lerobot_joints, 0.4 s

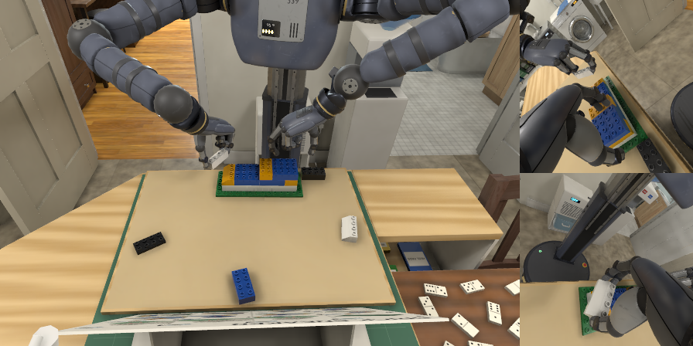R joints 75 38 -90 99 115 -85 -101, 393 -111 103, 1 7 -100, -93 38 2, 57, tips 15 11 125, 24 83 125, 6 84 125, -10 43 56, -22 42 51. L joints 114 40 -141 133 66 -16 17, 341 80 114, 0 0 -100, -13 99 0, 72, tips 15 -4 124, 24 -90 125, 6 -90 125, -10 -41 66, -21 -39 59. Torso joints 791. Base. Camera 1032 123 618, -75 -14 -65, -20 98 2
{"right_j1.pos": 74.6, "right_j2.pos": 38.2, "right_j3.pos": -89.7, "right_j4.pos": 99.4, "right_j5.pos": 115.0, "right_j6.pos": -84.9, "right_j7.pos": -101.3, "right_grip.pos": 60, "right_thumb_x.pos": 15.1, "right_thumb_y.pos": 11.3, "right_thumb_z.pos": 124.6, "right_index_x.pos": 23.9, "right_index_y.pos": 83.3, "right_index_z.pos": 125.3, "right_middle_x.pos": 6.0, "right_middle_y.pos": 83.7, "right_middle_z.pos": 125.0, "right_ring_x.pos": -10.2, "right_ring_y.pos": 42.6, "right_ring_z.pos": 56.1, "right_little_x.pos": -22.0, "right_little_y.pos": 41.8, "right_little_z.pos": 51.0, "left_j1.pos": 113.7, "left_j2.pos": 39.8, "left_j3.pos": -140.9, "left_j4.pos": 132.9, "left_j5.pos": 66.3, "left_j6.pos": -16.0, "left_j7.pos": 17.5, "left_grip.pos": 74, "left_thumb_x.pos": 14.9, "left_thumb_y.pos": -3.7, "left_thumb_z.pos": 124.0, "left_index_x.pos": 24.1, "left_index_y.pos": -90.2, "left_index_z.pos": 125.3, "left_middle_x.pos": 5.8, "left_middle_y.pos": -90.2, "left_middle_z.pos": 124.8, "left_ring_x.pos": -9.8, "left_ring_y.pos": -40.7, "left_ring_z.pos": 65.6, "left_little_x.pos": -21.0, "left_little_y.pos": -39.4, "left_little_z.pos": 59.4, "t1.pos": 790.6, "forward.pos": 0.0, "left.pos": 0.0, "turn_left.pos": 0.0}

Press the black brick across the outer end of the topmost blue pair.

{"right_j1.pos": 75.2, "right_j2.pos": 32.6, "right_j3.pos": -90.0, "right_j4.pos": 97.1, "right_j5.pos": 114.9, "right_j6.pos": -88.4, "right_j7.pos": -105.8, "right_grip.pos": 44, "right_thumb_x.pos": 18.4, "right_thumb_y.pos": 52.1, "right_thumb_z.pos": 113.8, "right_index_x.pos": 22.3, "right_index_y.pos": 60.7, "right_index_z.pos": 121.4, "right_middle_x.pos": 5.4, "right_middle_y.pos": 63.8, "right_middle_z.pos": 120.1, "right_ring_x.pos": -10.4, "right_ring_y.pos": 42.6, "right_ring_z.pos": 56.0, "right_little_x.pos": -21.5, "right_little_y.pos": 41.7, "right_little_z.pos": 50.9, "left_j1.pos": 114.9, "left_j2.pos": 39.6, "left_j3.pos": -142.0, "left_j4.pos": 129.8, "left_j5.pos": 102.7, "left_j6.pos": -15.5, "left_j7.pos": -26.9, "left_grip.pos": 74, "left_thumb_x.pos": 14.8, "left_thumb_y.pos": -3.6, "left_thumb_z.pos": 124.0, "left_index_x.pos": 23.6, "left_index_y.pos": -90.3, "left_index_z.pos": 125.2, "left_middle_x.pos": 5.8, "left_middle_y.pos": -90.8, "left_middle_z.pos": 124.8, "left_ring_x.pos": -9.8, "left_ring_y.pos": -40.8, "left_ring_z.pos": 65.2, "left_little_x.pos": -20.7, "left_little_y.pos": -39.4, "left_little_z.pos": 59.4, "t1.pos": 790.6, "forward.pos": 0.0, "left.pos": 0.0, "turn_left.pos": 0.0}
